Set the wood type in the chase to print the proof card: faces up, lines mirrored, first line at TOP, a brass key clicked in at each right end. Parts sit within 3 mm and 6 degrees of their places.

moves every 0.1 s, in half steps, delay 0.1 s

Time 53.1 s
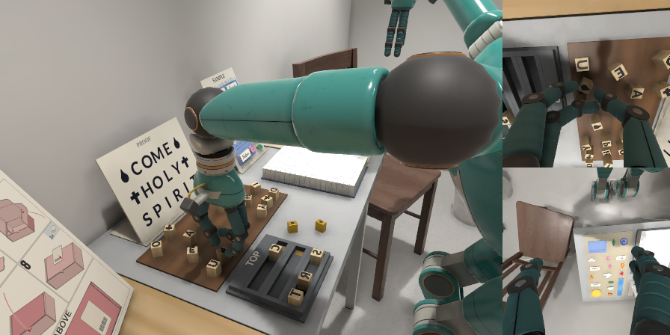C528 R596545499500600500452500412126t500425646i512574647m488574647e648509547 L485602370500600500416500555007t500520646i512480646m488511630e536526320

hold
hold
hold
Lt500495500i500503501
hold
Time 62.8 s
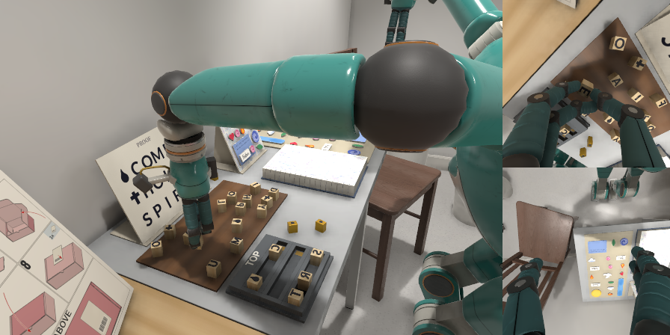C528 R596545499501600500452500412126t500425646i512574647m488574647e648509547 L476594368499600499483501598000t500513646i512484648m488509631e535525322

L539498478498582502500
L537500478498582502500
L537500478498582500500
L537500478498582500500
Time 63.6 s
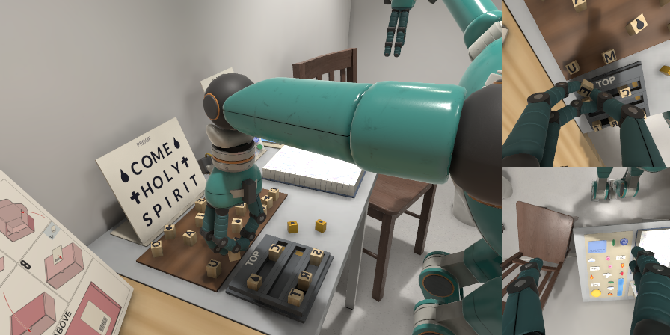C528 R596545499500600500452500412126t500425646i512574647m488574647e648509547 L493594358495600499588505547000t500513646i512484648m488509631e551530306

L534504480500580502500
L528506483500562500500
L519506488500540500500
L509502495500520500500
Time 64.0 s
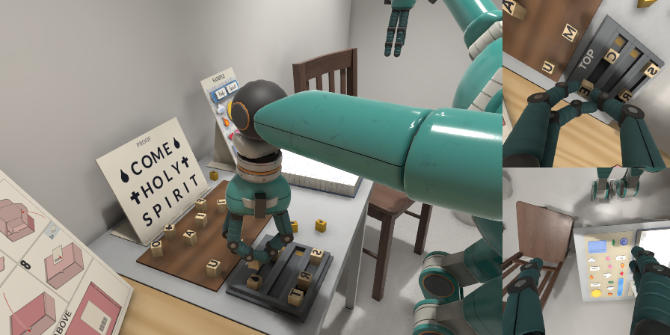C528 R596545499500600500452500412126t500425646i512574647m488574647e648509547 L500595355494600503600506497000t500513646i512484648m488509631e558534301

hold
hold
L500504500502496500500
L500510502506492501500
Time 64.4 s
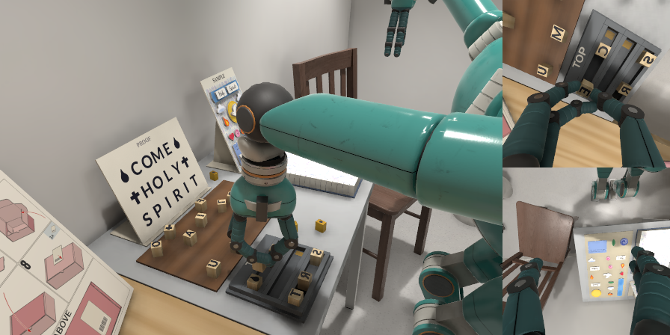C528 R596545499501600500452500412126t500425646i512574647m488574647e648509547 L501595354494600503599506491000t500513646i512484648m488509631e558534301

L500520502
L500526500
L500526500
L500522500
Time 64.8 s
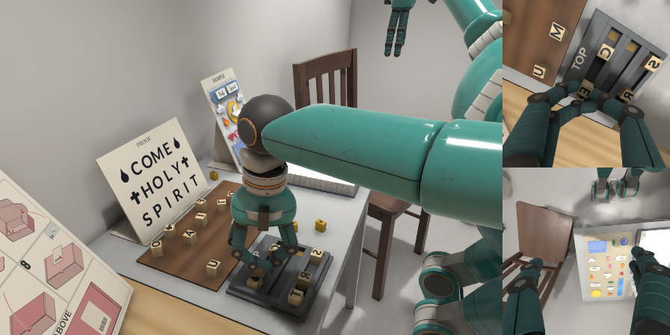C528 R596545499500600500452500412126t500425646i512574647m488574647e648509547 L501599354494600505600507495000t500513646i512484648m488509631e559534301

L500514500
hold
hold
Lt500504500i500498500
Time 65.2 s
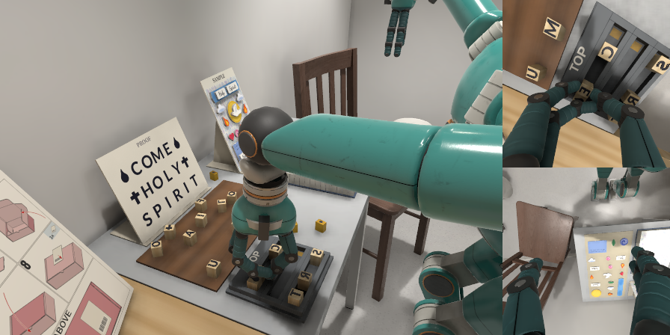C528 R596545499500600500452500412126t500425646i512574647m488574647e648509547 L501602354494600505600507495000t500513646i512484648m488509631e558534301

Lt500503499i500496500
Lt500503499
Lt500503499i500498500
Lt500504500
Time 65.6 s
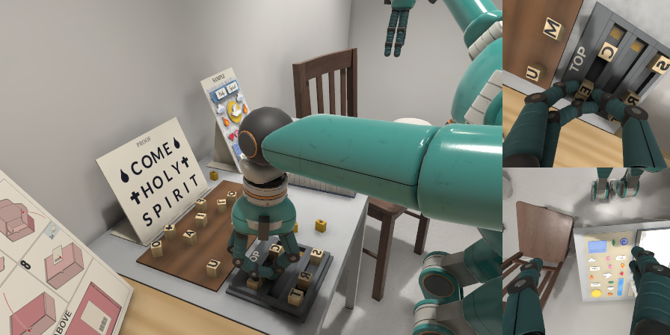C528 R596545499500600500452500412126t500425646i512574647m488574647e648509547 L501602354494600505600507495004t500517645i512481648m488511630e558534301

Lt500502501
Li500500499
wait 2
L500482500
L497464508
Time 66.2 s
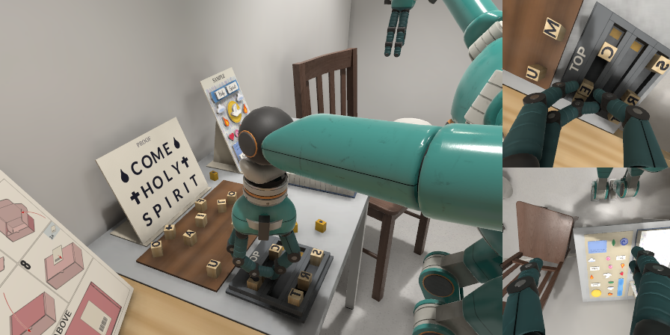C528 R596545499500600500452500412126t500425646i512574647m488574647e648509547 L501601354494600505600506495006t500519646i512481647m488511630e559534301

L477468542496500498500
L455484578493502493500
L450502589493504491500
L457512580495502493500
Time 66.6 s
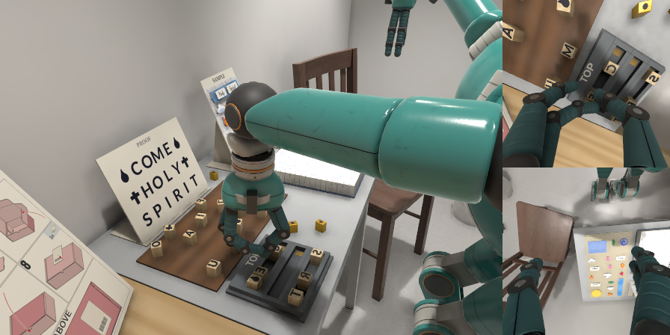C528 R596545499500600500452500412126t500425646i512574647m488574647e648509547 L495596365497600502600503493006t500519646i512481647m488511630e544527312

L477510546496500496500
hold
L500500500
hold
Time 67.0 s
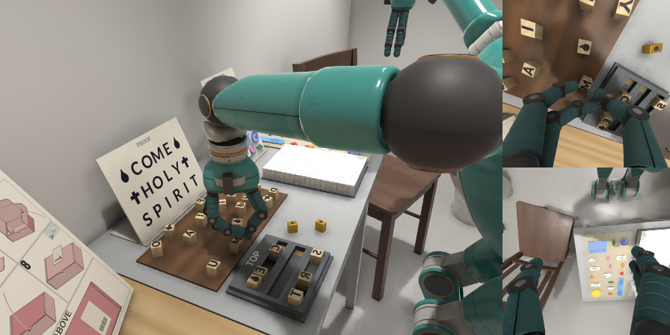C528 R596545499501600500452500412126t500425646i512574647m488574647e648509547 L490597373500600499600500493006t500519646i512481647m488511630e538525318

L500502500
L500512498
L500522498
L500524500
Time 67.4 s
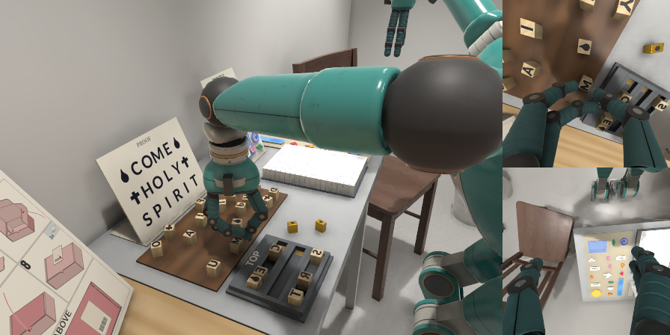C528 R596545499500600500452500412126t500425646i512574647m488574647e648509547 L490599373500600500600500493006t500519646i512481647m488511630e537526318

L500520500e500496502
L500512500e500494502
hold
hold
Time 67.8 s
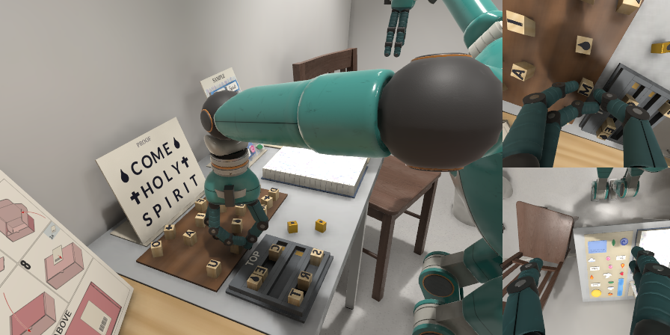C528 R596545499500600500452500412126t500425646i512574647m488574647e648509547 L490603373500600500600500493006t500519646i512481647m488511630e537525319

hold
Lt500495500i500503501
Li500504500
Lt500495500i500504500
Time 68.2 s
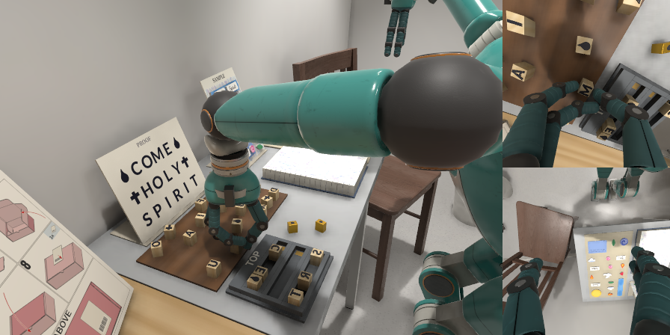C528 R596545499501600500452500412126t500425646i512574647m488574647e648509547 L490603373500600500600500493003t500517646i512483647m488510630e537525319

Lt500496500i500505499
Lt500496499i500505499
Li500506498
Lt500494498
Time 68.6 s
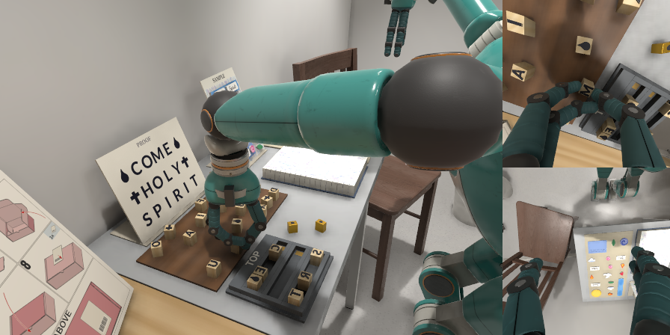C528 R596545499500600500452500412126t500425646i512574647m488574647e648509547 L490603373500600500600500493001t500515647i512485647m488510631e537525319

Lt500491497
hold
Lt500490496
hold
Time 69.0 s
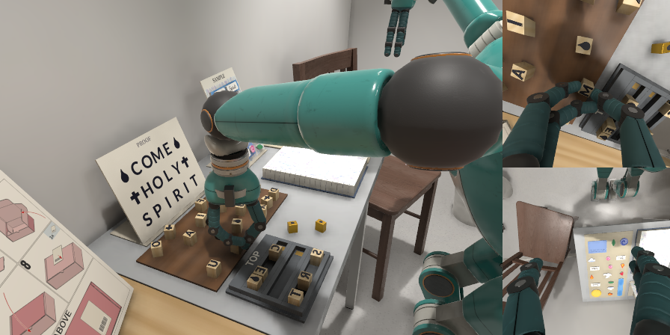C528 R596545499500600500452500412126t500425646i512574647m488574647e648509547 L490603373500600500600500493000t500514646i512485647m488509631e537525319

hold
L500490500
L500476500
L500464500
